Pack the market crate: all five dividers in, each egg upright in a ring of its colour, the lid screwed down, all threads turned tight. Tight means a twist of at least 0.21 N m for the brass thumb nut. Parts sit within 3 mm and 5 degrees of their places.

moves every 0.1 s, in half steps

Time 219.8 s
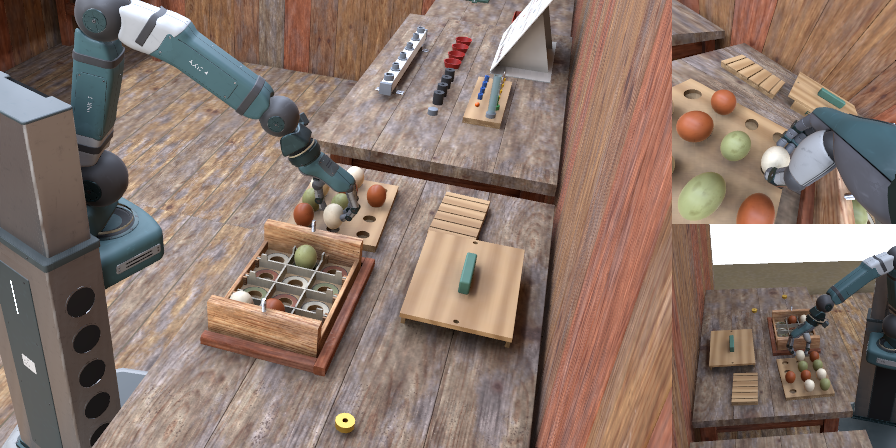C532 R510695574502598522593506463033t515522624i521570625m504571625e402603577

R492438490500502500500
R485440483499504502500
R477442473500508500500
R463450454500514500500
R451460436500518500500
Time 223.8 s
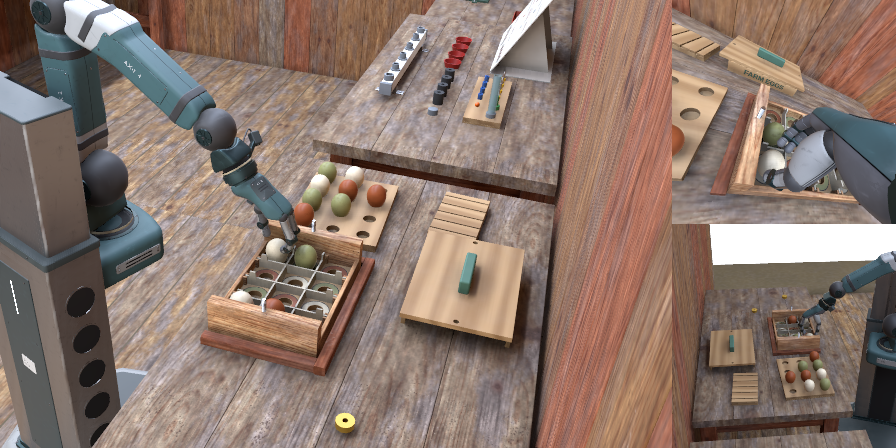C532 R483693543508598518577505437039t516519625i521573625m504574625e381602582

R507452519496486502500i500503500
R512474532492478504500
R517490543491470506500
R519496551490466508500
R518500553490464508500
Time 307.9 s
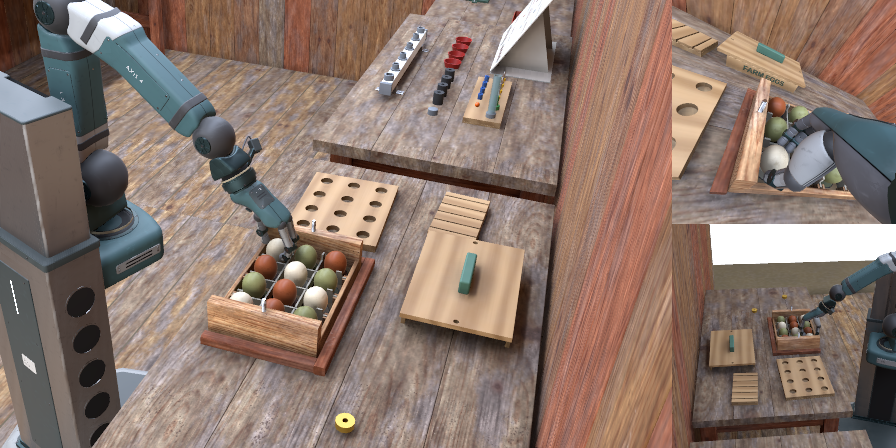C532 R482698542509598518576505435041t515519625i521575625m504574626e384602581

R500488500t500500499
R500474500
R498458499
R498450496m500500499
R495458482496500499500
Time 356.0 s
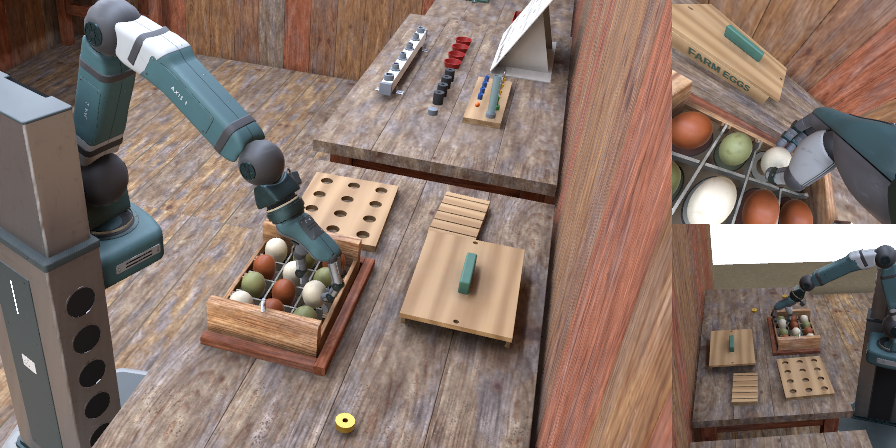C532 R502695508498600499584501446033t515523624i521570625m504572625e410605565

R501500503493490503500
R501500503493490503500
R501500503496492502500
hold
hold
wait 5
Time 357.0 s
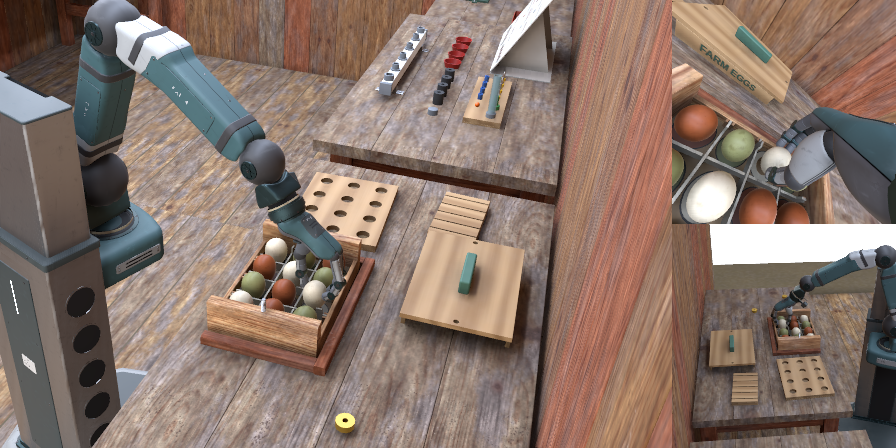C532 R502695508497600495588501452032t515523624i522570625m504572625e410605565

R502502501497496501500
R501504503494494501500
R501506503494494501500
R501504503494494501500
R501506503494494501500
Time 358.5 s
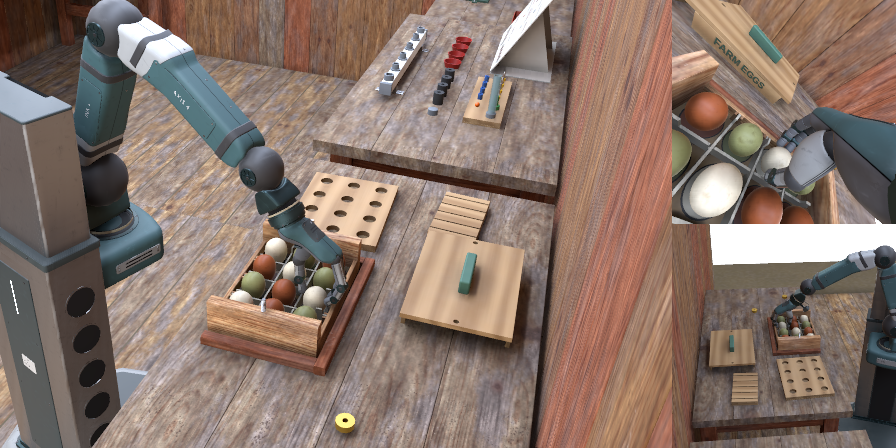C532 R502699509496599489591499459038t515521625i522573626m504575626e411605565

Rt500498500m500500499
Rm500499500
R500496500
R500486500
R500474500
R500458500
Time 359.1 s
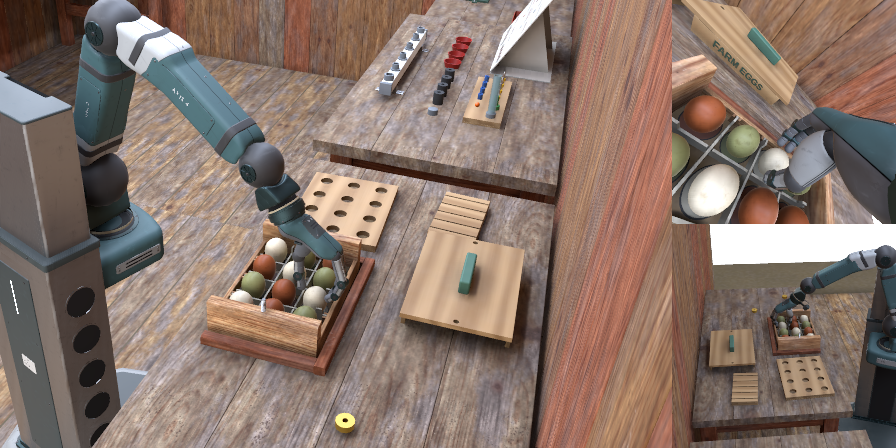C532 R503696509496599489591499459041t515519624i522575626m504575626e410605565

R500446500
R497436498502502501500
R490436493504504505500
R479448484511512509500
R470464473517520511500
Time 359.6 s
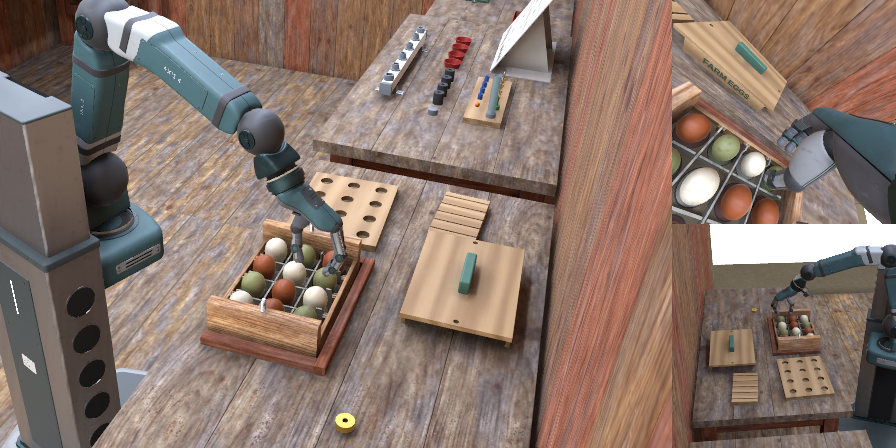C532 R500681507493600493589503455041t515519625i522575626m504575626e406604568

R466478468520524513500
R462482467520524513500
R463486468517522514500
R468486472516520513500
R476492479512516508500
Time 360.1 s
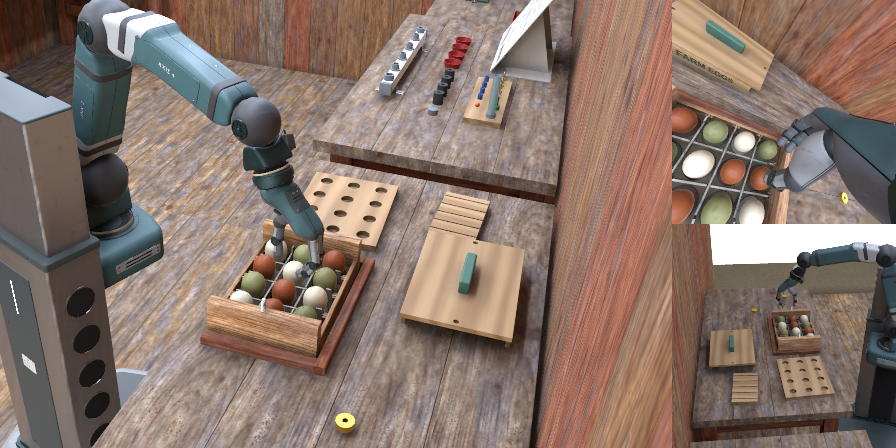C532 R491676500482598513577522440041t515519625i522575626m504575626e408605563

R484496487507510504500
R490498493
R498498496
hold
hold
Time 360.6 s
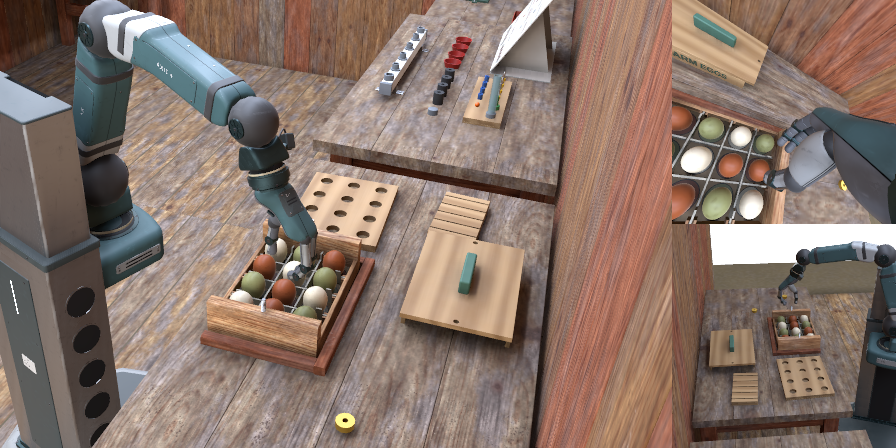C532 R489675499481597516574525437041t515519625i522575626m504575626e408605562

hold
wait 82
B496500500
B483500500
B467500500
B455500499
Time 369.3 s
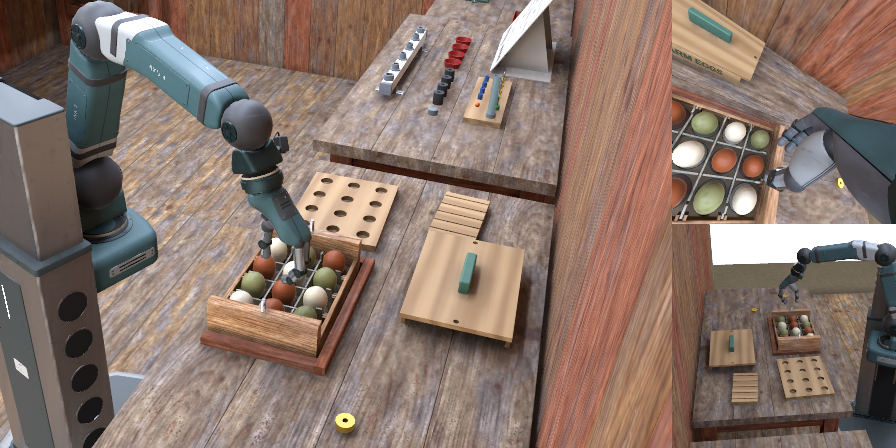C532 R485675494481597516574525437041t515519625i522575626m504575626e404605557

B451500499
B456500499
B469500500
B486500500
hold
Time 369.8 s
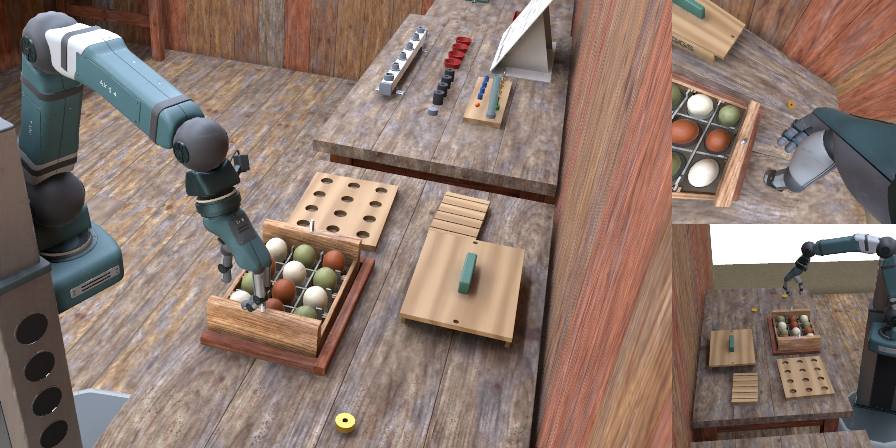C532 R472675478481597517574525437041t515519625i522575626m504575626e392605542

hold
hold
hold
hold
R501488510498500499500
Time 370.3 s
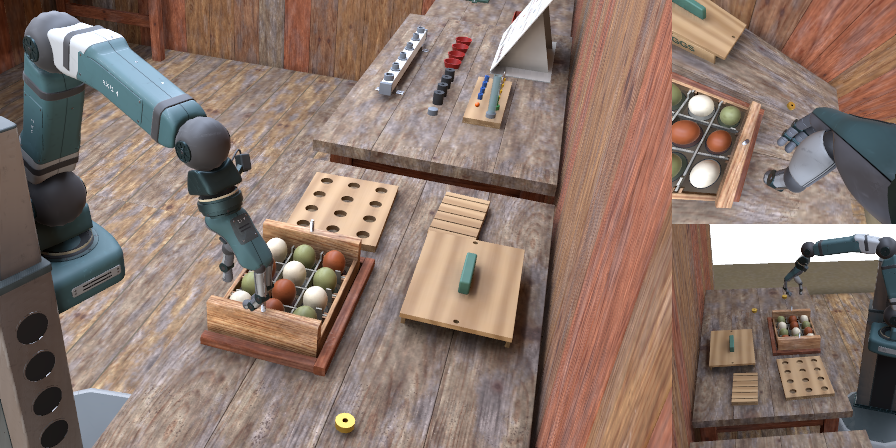C532 R473675479481597516574525437041t515519625i522575626m504575626e393605543

R503478524498500496500
R507482555497498491500
R511494582497496486500
R512498597497494483500
R514500605498494482500
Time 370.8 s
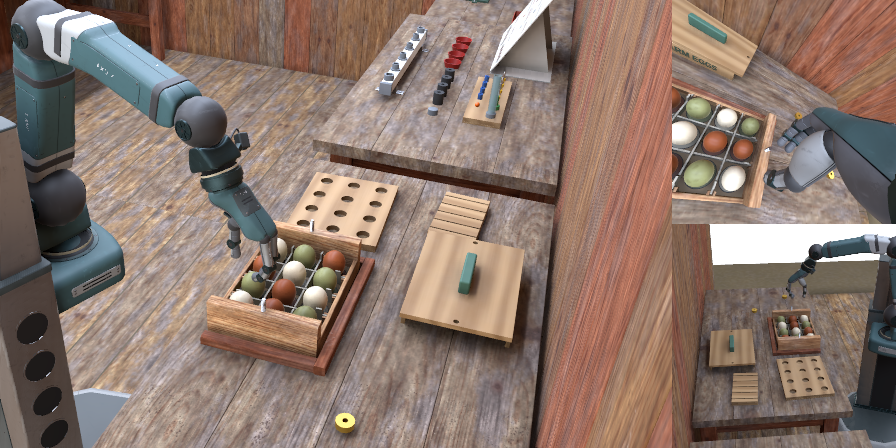C532 R475672494490599513577516439041t515519625i522575626m504575626e384602552

R515500608499492480500
R516500609499492480500
R517500608502490479500
R517500608503490481500
R516502609506488480500
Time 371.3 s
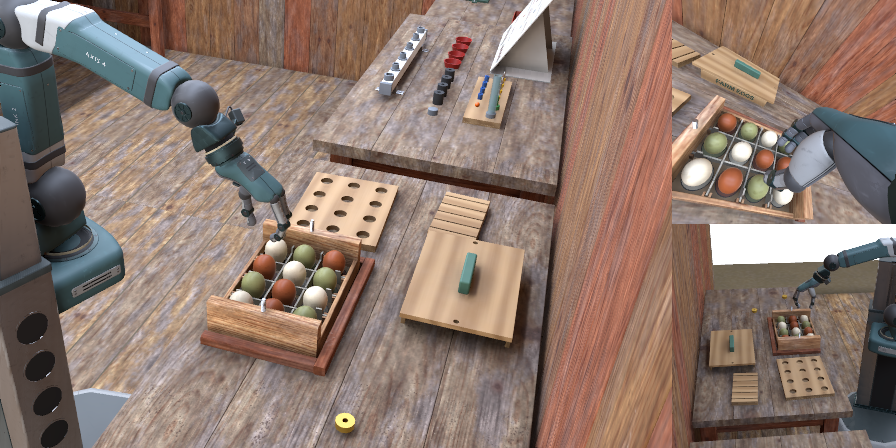C532 R479672521507599513584501445041t515519625i522575626m504575626e369602560

R516508606506488480500
R511526592507490483500
R509546573506492487500
R506560549504494491500
R503564528
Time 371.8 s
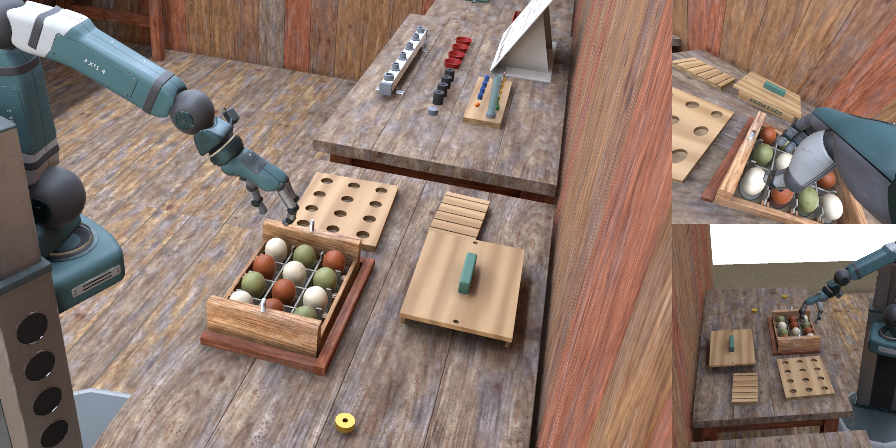C532 R482681542519596518588491453041t515519625i522575626m504575626e364603560

R500554514501498498500
R501538506
R499518502
R500506500
hold
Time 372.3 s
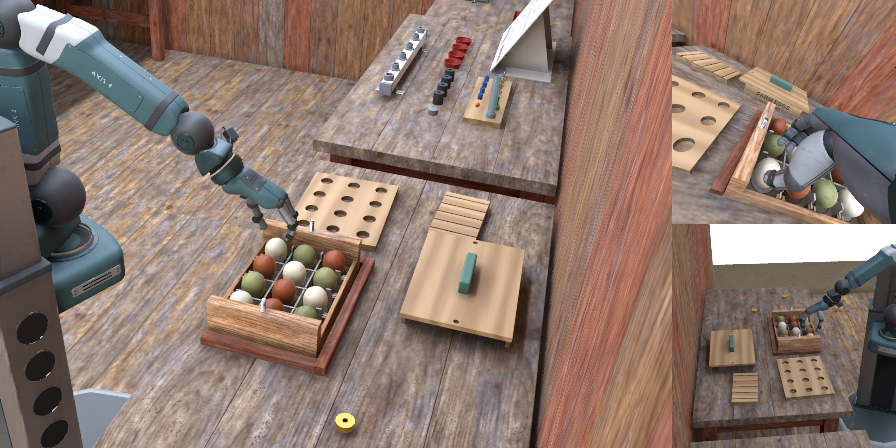C532 R482690544520596519588491453041t515519625i522575626m504575626e367602559

R500500500
hold
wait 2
R500514500
R500530500
R501534498
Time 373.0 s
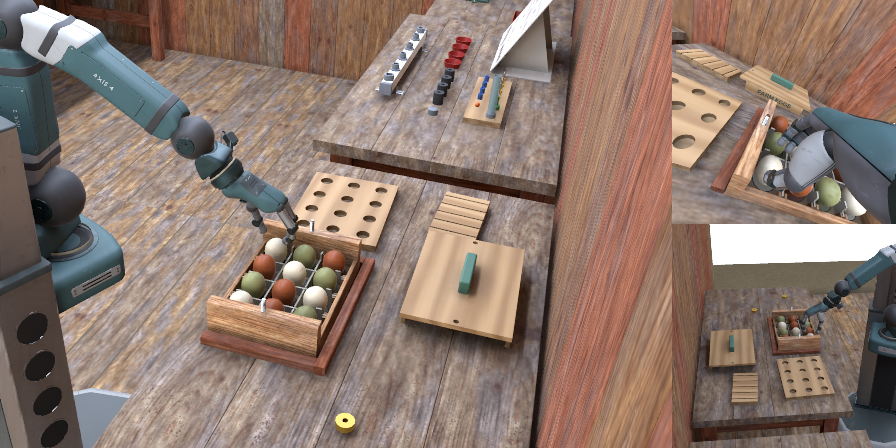C532 R482693544520596519588491453041t515519625i522575626m504575626e369602559

R499528497
R498522499
R500518500
R500512500
R501506498
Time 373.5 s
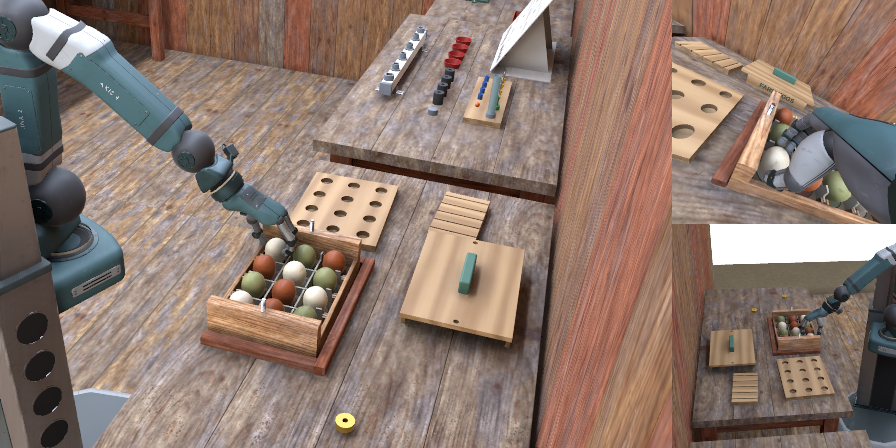C532 R482698543520596518588491453041t515519625i522575626m504575626e373602558

hold
hold
Rt500506500i500494500m500494500
hold
Ri500494500m500494500
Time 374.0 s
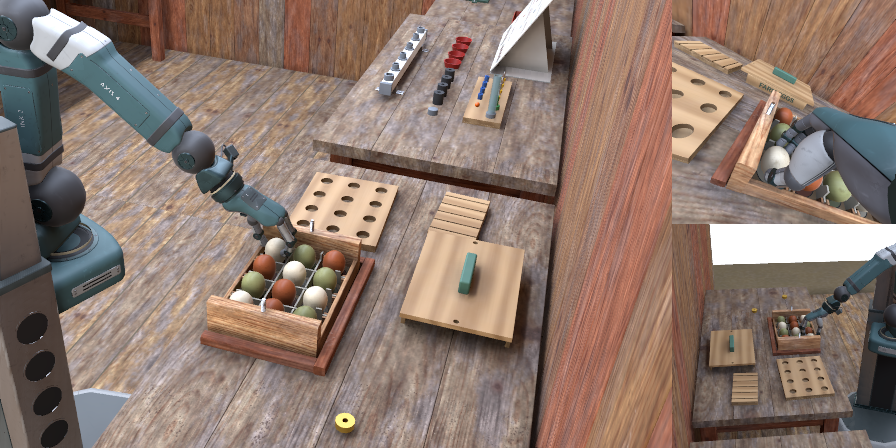C532 R482698543520596518588491453035t515521625i522571626m504571626e373602558

Rt500501500i499498500m500499500
Rt501506499i499496499m500498499
Rt501511497i499493498m500497498
R500498500t501514497i500491498m501496499
R500488500
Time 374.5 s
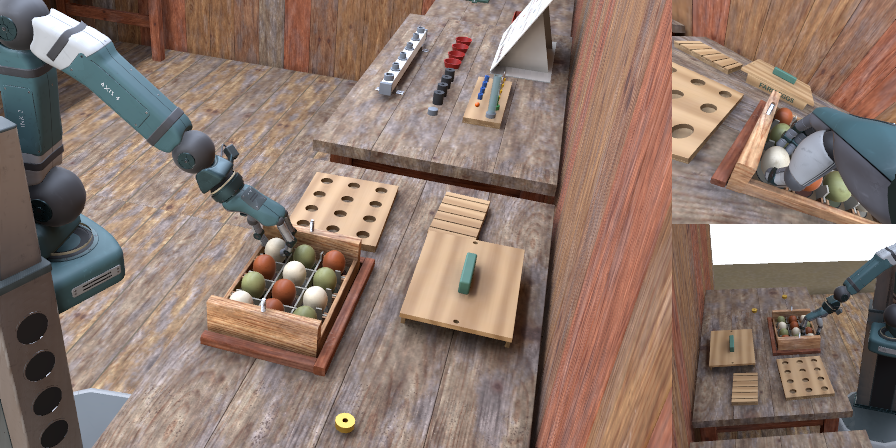C532 R482698543520596518588491453033t515522624i521570626m504570625e373602558

R498476499503502499500m500496499
R498480499504504498500
R498492499506506499500
R499500497506508499500
R499500497507508497500
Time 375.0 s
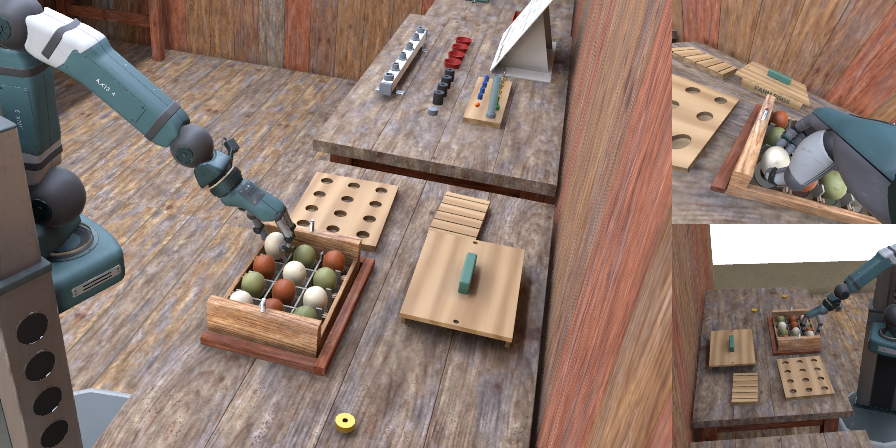C532 R482695543522595521585492448032t515522624i522570626m504570625e370602559

R499500497507510497500
R498500499508510498500
R498500499507508497500
R498500499506506499500
R499500497
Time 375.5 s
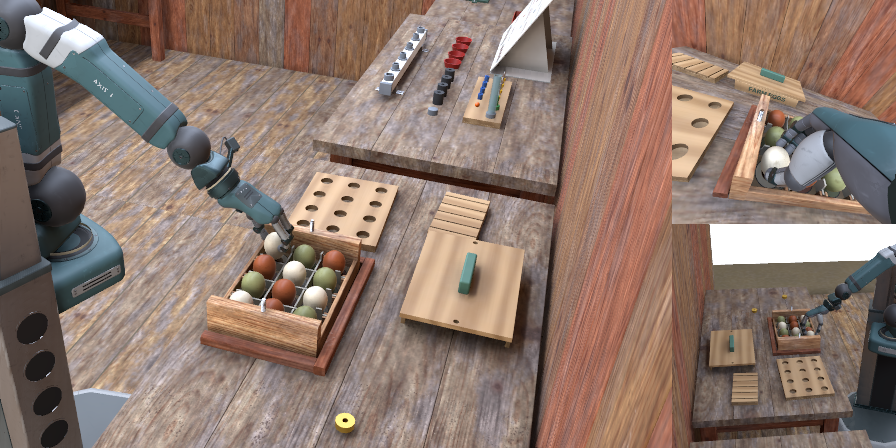C532 R481695543525593525581494442032t515522624i522570626m504570625e370602559

hold
hold
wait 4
R499506502498498499500
R499512502496496499500
R502516501496496499500
